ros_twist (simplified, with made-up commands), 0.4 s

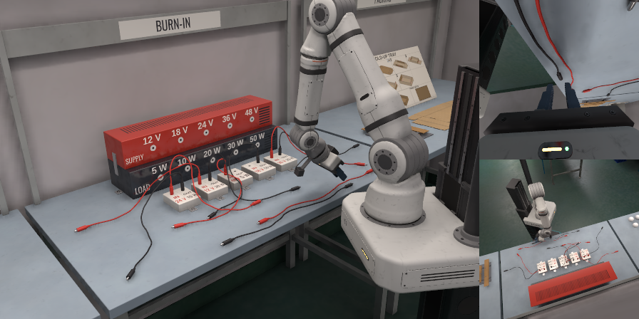R 103 -317 59, -61 -27 -74, 40 -91 0, 23. Base. Camera 547 1021 708, -8 -92 -39, -99 10 -4

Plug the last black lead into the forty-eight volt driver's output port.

twist: {linear: {x: -0.003, y: -0.008, z: 0.005}, angular: {x: 0.00, y: -0.06, z: -0.03}}
gripper: {position: 0.023}
cmd_vel: {linear: {x: 0.000, y: 0.000}, angular: {z: 0.000}}
